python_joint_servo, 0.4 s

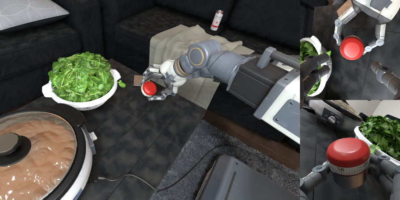R joints 8 65 173 86 -67 -55, 692 -34 89, 45 86 -23, 80 -28 53, 55, tips 0 -37 145, 12 35 146, -12 35 147. L joints -17 87 54 -2 -52 23, 640 -3 173, 56 -14 -82, -83 -13 -55, 71, tips 0 45 145, 12 -44 146, -12 -43 146. Torso joints 338. Camera 410 446 585, 34 -62 -70, -81 -57 12
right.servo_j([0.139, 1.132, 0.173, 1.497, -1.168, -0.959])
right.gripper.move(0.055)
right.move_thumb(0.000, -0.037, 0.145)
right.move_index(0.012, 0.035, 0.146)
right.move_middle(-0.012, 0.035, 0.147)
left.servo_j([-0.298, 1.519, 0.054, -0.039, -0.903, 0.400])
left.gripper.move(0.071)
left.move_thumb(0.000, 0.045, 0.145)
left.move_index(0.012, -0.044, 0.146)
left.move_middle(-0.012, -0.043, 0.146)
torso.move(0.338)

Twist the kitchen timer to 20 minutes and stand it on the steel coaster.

right.servo_j([0.162, 1.107, 0.173, 1.603, -1.008, -0.824])
right.gripper.move(0.041)
right.move_thumb(0.000, -0.012, 0.138)
right.move_index(0.012, 0.014, 0.142)
right.move_middle(-0.012, 0.014, 0.142)
left.servo_j([-0.261, 1.696, 0.040, -0.011, -1.081, 0.352])
left.gripper.move(0.072)
left.move_middle(-0.012, -0.044, 0.146)
